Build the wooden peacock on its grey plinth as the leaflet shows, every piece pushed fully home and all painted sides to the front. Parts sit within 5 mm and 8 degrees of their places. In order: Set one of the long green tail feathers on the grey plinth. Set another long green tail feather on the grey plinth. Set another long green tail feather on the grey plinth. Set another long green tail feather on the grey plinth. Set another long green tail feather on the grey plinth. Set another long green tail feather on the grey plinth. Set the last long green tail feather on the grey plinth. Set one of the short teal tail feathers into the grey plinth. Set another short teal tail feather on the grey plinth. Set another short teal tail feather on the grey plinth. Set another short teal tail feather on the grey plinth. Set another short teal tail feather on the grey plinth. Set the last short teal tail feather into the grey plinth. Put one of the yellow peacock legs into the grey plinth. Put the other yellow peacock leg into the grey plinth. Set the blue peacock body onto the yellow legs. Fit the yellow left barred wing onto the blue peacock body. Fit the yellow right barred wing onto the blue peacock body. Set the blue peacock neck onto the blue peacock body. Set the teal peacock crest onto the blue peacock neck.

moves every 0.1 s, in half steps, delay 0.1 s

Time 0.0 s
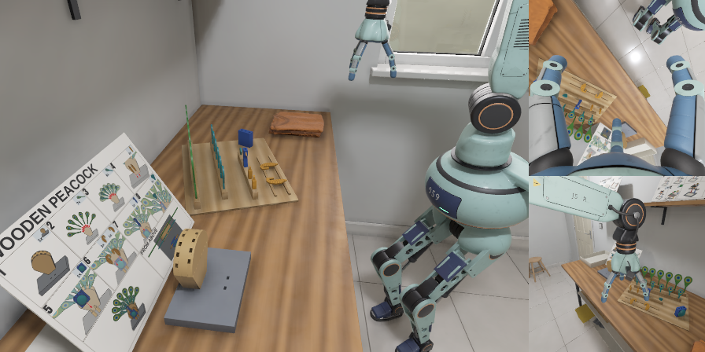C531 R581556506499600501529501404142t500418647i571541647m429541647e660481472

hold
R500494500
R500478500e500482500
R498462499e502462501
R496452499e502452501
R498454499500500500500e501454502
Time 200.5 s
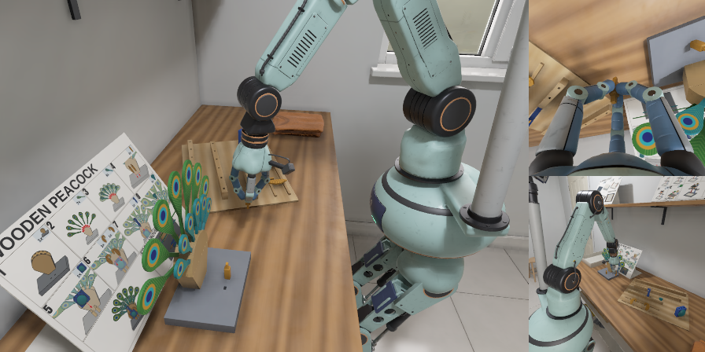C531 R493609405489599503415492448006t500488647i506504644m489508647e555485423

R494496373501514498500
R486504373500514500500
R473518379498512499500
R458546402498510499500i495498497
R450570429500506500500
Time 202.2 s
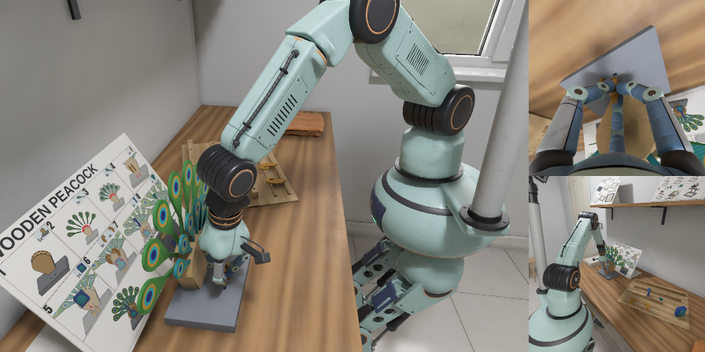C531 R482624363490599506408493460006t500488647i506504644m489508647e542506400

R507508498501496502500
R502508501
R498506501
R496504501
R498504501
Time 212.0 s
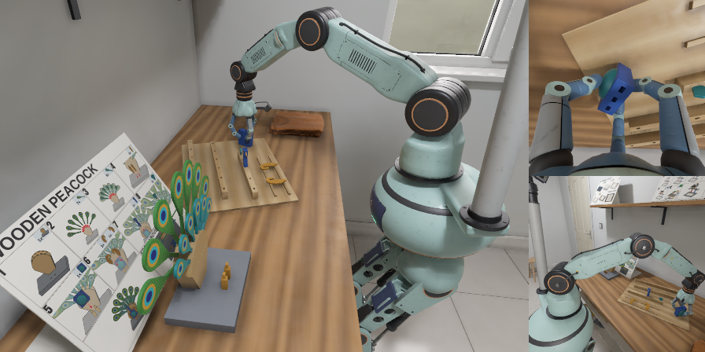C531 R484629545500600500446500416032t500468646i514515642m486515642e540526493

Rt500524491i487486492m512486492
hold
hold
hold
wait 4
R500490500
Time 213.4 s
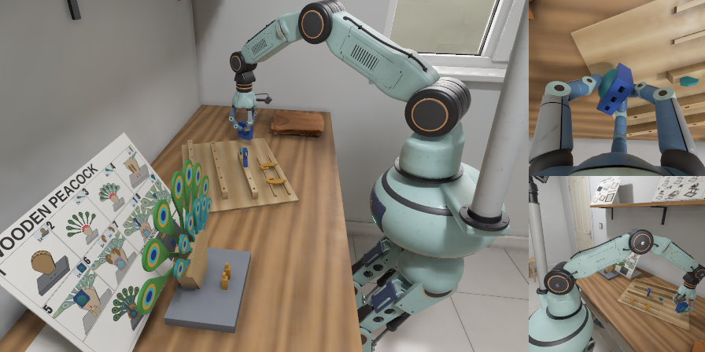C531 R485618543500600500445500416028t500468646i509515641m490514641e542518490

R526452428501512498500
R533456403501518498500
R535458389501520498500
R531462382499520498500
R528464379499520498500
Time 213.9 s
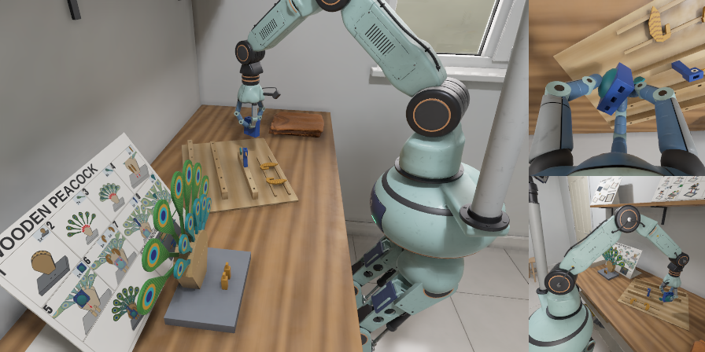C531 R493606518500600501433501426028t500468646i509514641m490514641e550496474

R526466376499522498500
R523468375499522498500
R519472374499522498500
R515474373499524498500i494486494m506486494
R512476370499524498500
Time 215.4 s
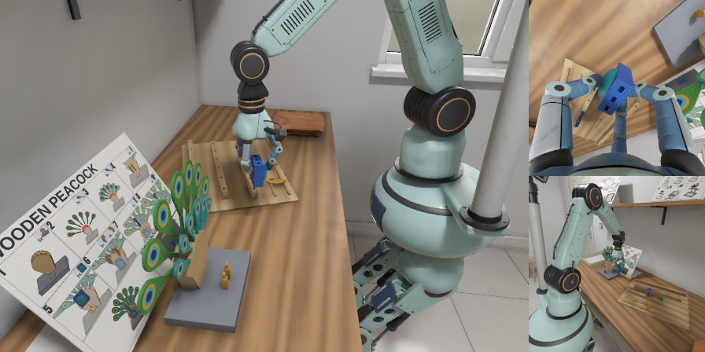C531 R496594415504600501402504482028t500468646i509514641m490514641e560480431

R469514372498524499500
R466518375498522499500
R462522376500522500500
R459528379500522500500
R459546392498520499500
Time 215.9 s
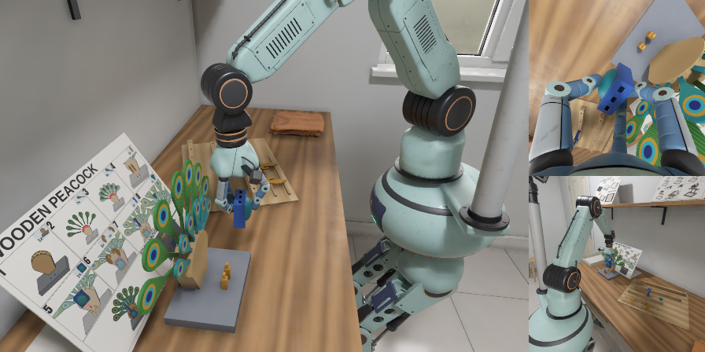C531 R487599381505600501400505503028t500468646i509514641m490514641e549491415

R463560414498518499500
R475558445
R487544473499504502500
R495524490
R499508498498502501500
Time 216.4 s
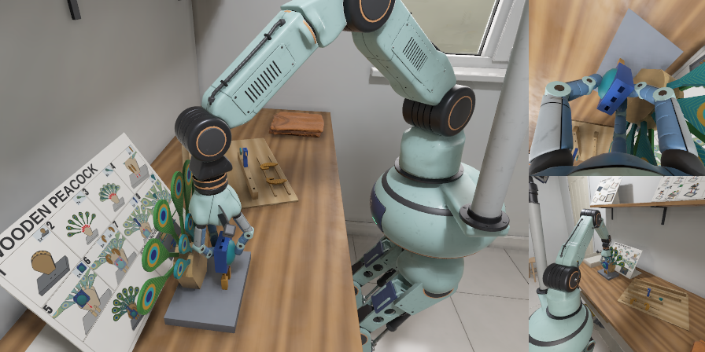C531 R482611368506600500401506511028t500468646i509514641m490514641e541503406

hold
Rt500523491i495485494
hold
hold
Rt500524491m506485493
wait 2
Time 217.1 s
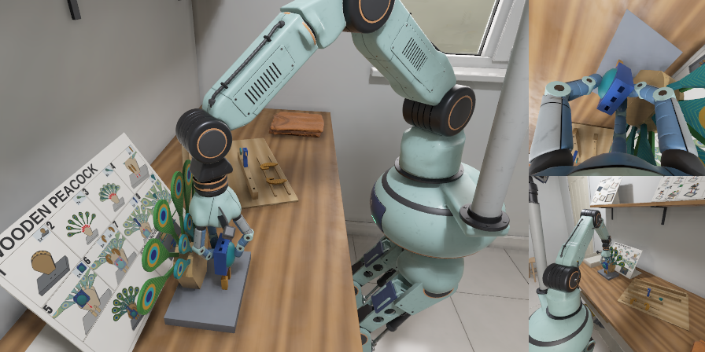C531 R482611368505600499401505512028t500468646i509514641m490514641e541503406

R500502500i493487494m507487494
R502506499499498498500
R503508497499498496500
R502510501
R499510504
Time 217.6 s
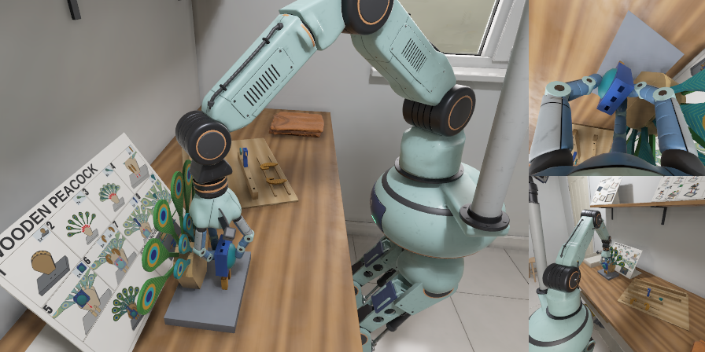C531 R482613368507600499401507511028t500468646i509514641m490514641e540504406

R499508504
R499508502
hold
R500504500
R500506500
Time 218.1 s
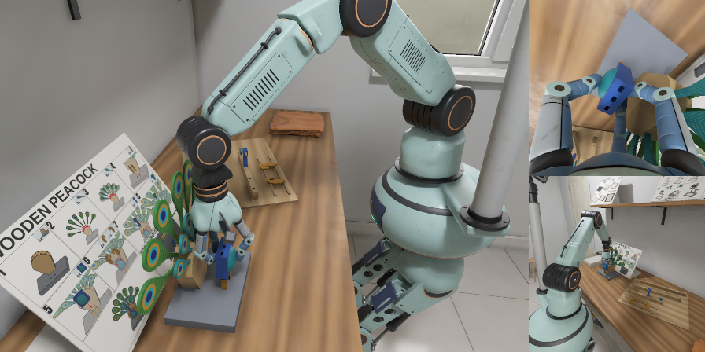C531 R482615368507600499401507511028t500468646i509514641m490514641e540505406

R498510499
R498510499
R498510499
R500510500
R499510502
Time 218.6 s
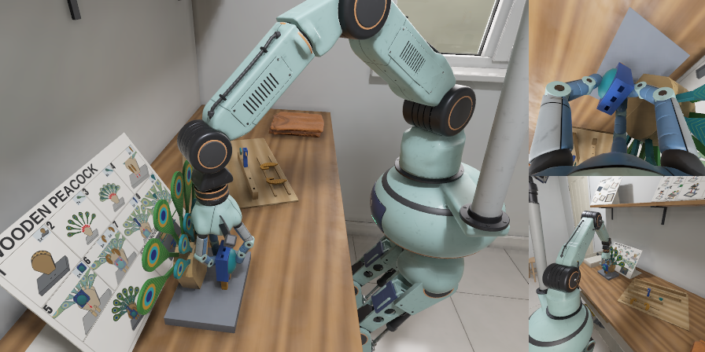C531 R482617368506600499401507511028t500468646i509514641m490514641e539506406

R499508502
R500500500500500500500
hold
hold
hold
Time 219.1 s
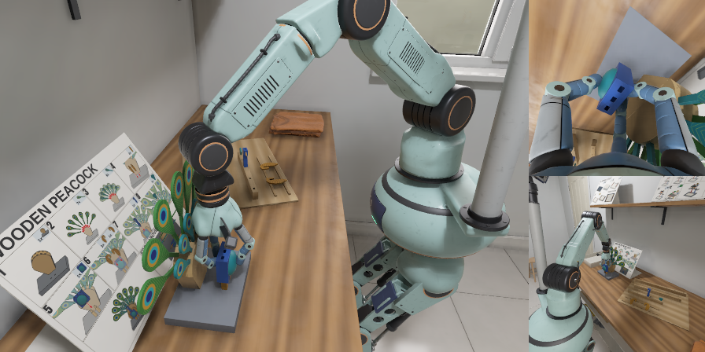C531 R482618368506600499401506511028t500468646i509514641m490514641e539506406

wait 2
R498500499499500498500t500520493i494490495m506490495
Rt500509497i498495498m502495498
Rt500499500i501500500m499500500
R499500502501500498500t500497500i503501500m497501500
Rt500496500i504502501m496502501
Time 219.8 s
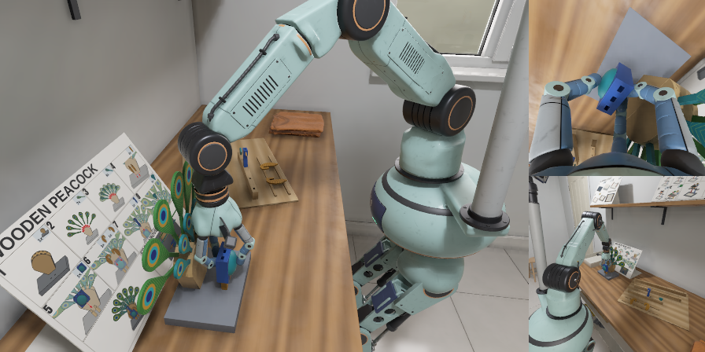C531 R482617368507600499401507511031t500465647i510515641m490515641e539506406

Rt500493499i517506503m484506503
Rt500494500i519504504m482504504
Rt500499500i516502504m484502504
Rt500503500i509500502
Rm495500501
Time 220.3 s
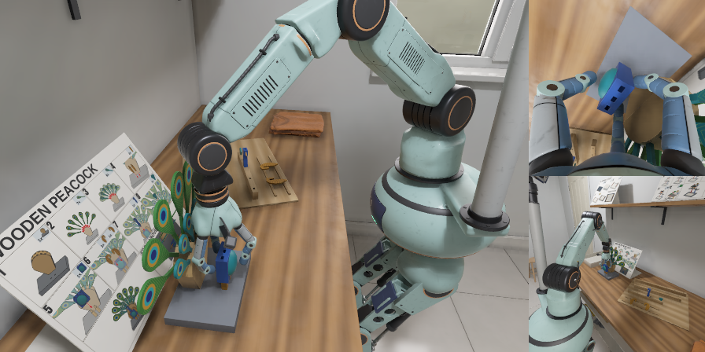C531 R482617368507600499401507511057t500461646i530519646m470519646e539506406

R498500499t500502500i503500501
R498492499
R500478500
R498456499
R498440499
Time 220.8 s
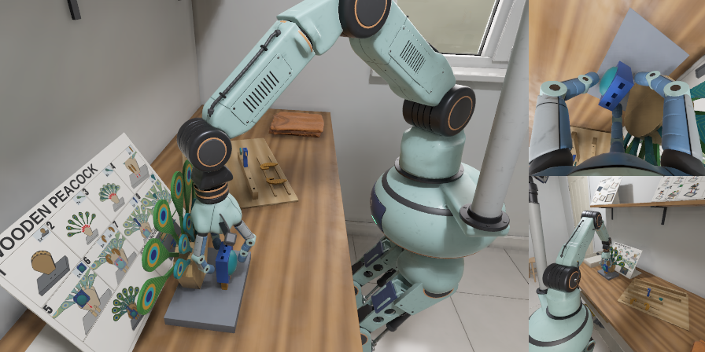C531 R482613368507600499401507511059t500462646i532519647m468519646e540504406

R500446500
R500460500
R500480500
R500494500
hold
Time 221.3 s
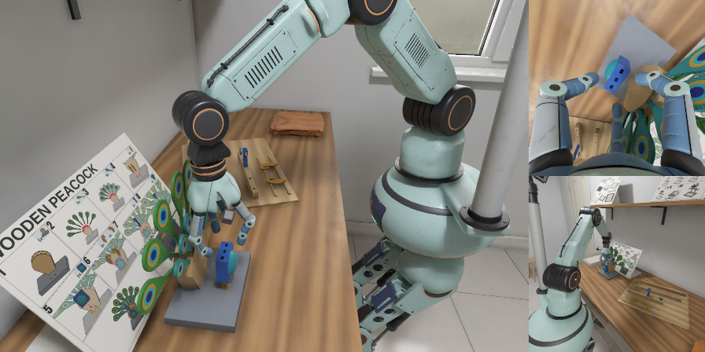C531 R482604368507600499401508511059t500463646i532519647m468519646e543500408

hold
R512494510500508500500t500502500i498499500m501499500
R527488523500518500500t500505499i493496498m506496499
R545480545502532501500t500502500i498499500m501499500
R560478566504544501500t500507498i490494497m509495497
R555486583502554501500t500499501i502501501m498501501
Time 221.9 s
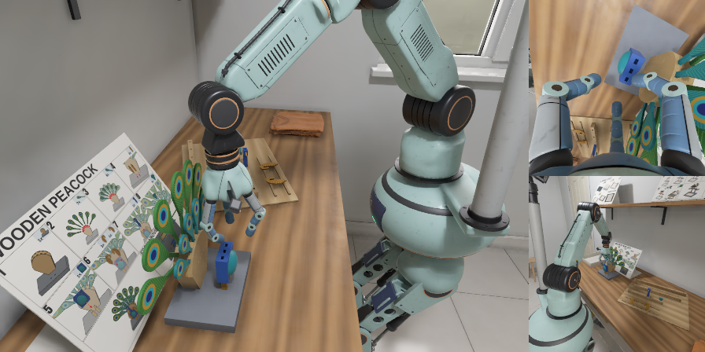C531 R491601377506600498406507533049t500467646i528516646m472516645e550491414

R542500592502560499500
R528510596504562499500
R521516596504562499500
R520516596504562499500
R520516596504562499500
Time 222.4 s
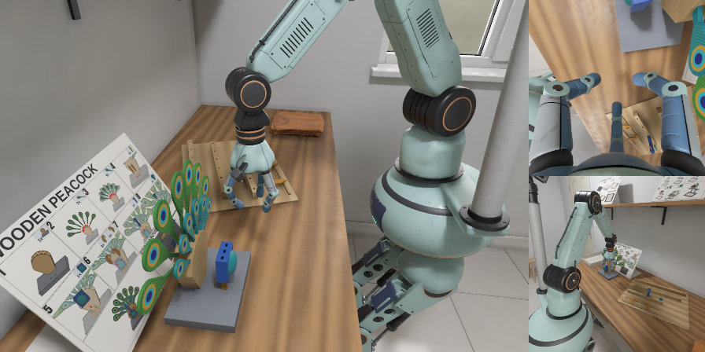C531 R499603403505600496439506579054t500465647i530517647m470518647e557483427

R520518596504562501500
R518518593504562501500
R518518595504562499500
R518518595504560499500
R517518597504562499500
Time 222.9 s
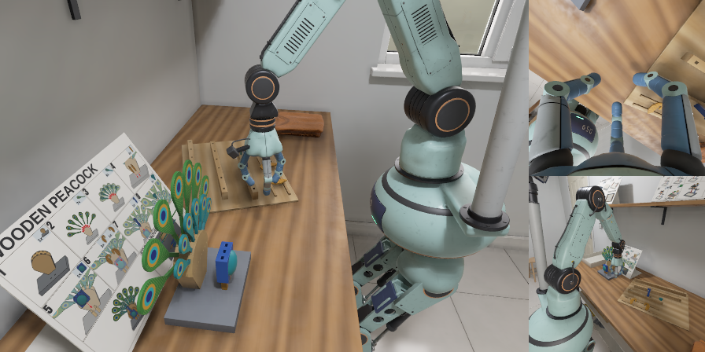C531 R504608429503600496494504600054t500465647i530517647m470518647e559481437

R518518595504560501500
R518520595504562501500
R516520594504562499500
R516520594504560499500
R514522594506560500500
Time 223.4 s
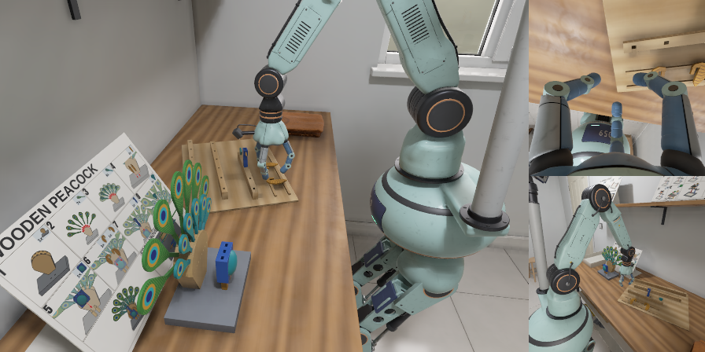C531 R508613456501600497550502586054t500465647i530517647m470518647e558482447

R511536591506558500500
R508550584504554499500
R506552562504540501500
R503542538504524501500
R501524517502512501500
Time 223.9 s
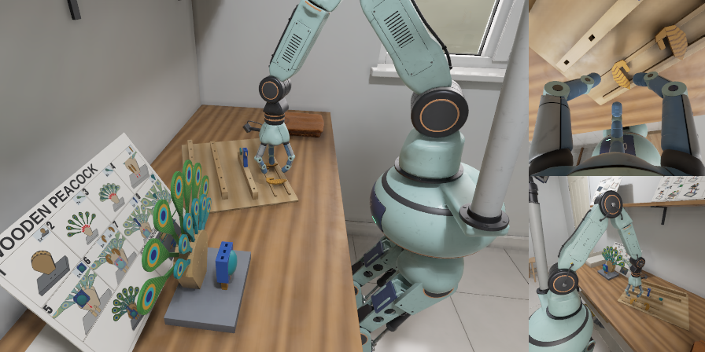C531 R510625475500600500582500558054t500465647i530517647m470518647e551488457

hold
hold
hold
R500500500t500507500i494497500m493504500
hold
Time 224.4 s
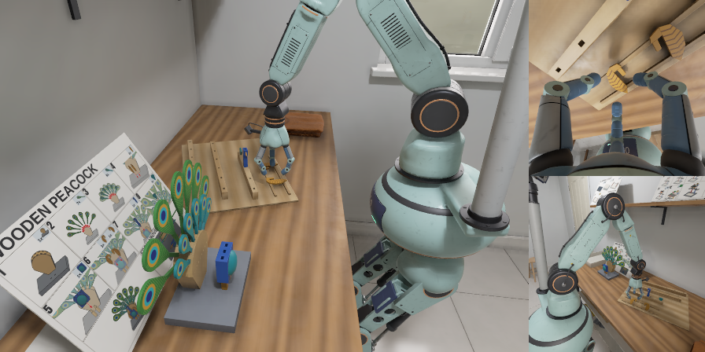C531 R510626476500600500583500556053t500466647i529517647m468518647e551489457

Rt500505500i495497500
hold
hold
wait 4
R498510499502500501500
R497520497504498501500
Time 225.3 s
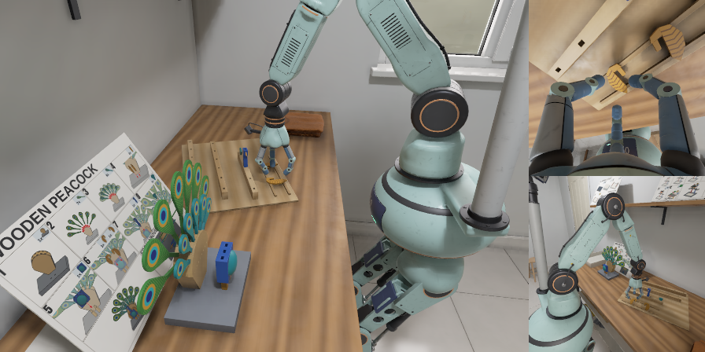C531 R510626476500600500583500556050t500471647i524514647m463522647e550489458

R497528497
R498532499
R499526502
R502516501
R500508500
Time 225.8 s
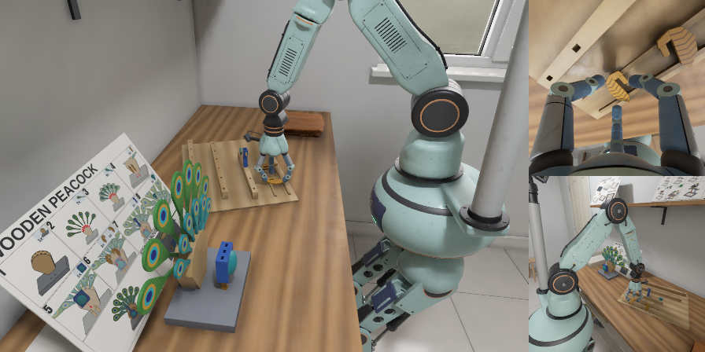C531 R510633475500600502582500557050t500471647i524514647m463522647e546493459

hold
R500500500
hold
hold
R500504500
R500510500
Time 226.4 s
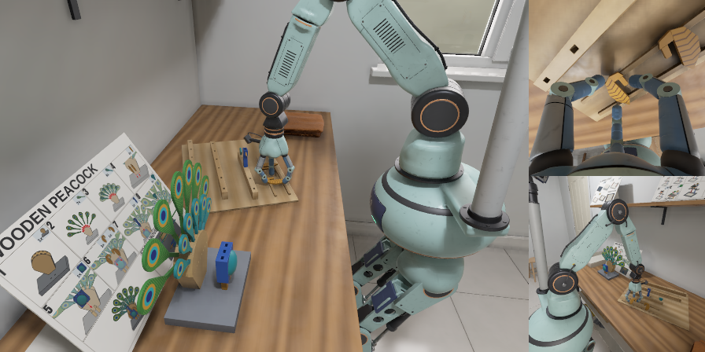C531 R510634475499600502582500557050t500471647i524514647m463522647e545494459

R500510500
hold
R500500500
hold
hold
Rm499500501
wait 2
Rt500506500i495497500m505497500
hold
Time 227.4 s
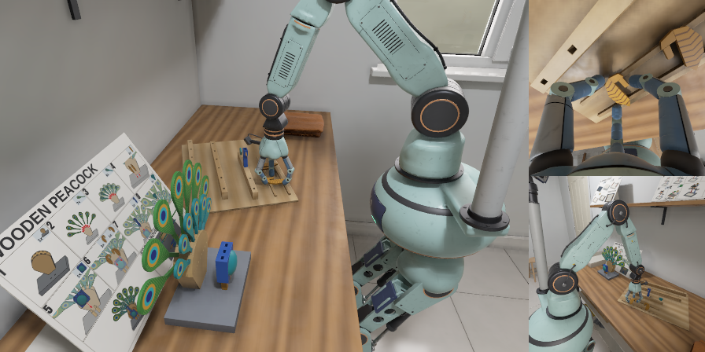C531 R510635475500600501582500557050t500472647i524514647m463521647e545494459

Rt500506500i495497500
Rt500506500i495497500m505497500
Rt500501500i499500500m505497500
Rt500503498i496498498m504498499
Rt500506497i492495496m508496498
hold
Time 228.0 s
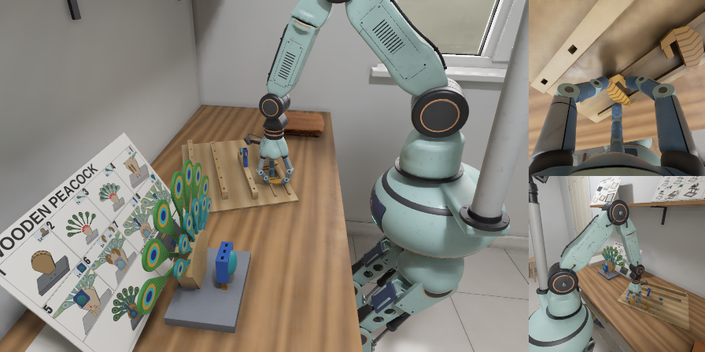C531 R510635475499600502582500557037t500479646i519511646m468519647e545494459

Rm507496498
hold
hold
R500500500
R500498500
R500494500
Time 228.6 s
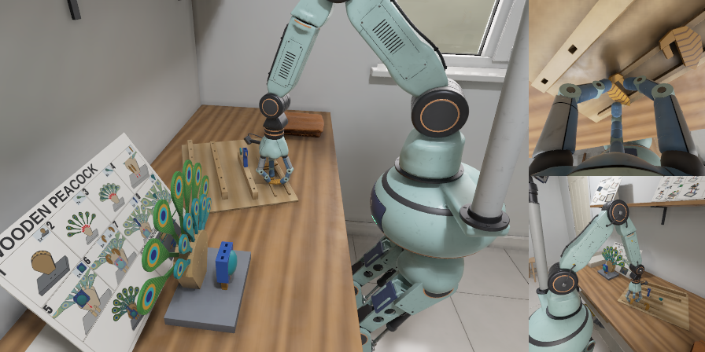C531 R510634475499600502582500557032t500482645i517509646m469517646e545494459

R500488500
R500484500
R500480500
R498470499
R500462500
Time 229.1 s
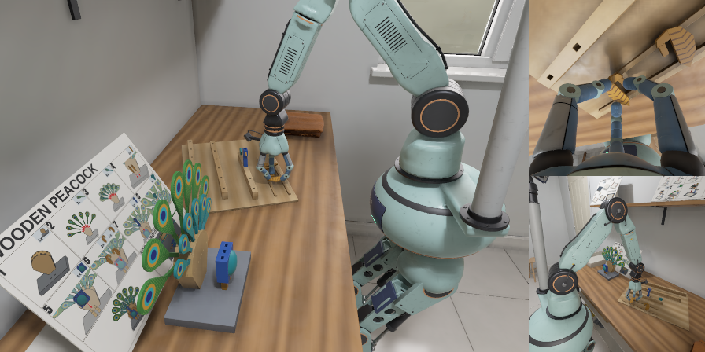C531 R510630475499600502582500557032t500482645i517509646m469517646e548491458

R502466494500496500500
R505478489500488500500t500502499
R510490474500470500500
R514498460498452499500
R515500456498442499500
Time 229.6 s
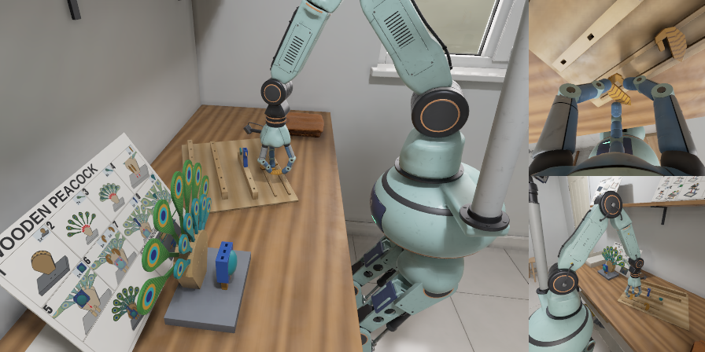C531 R511624471499600502572500569032t500482645i517509646m469517646e553486454

R513500458500438500500
R509500463500434500500
R507500469499436498500
R504500472499436498500
R501500475500436500500
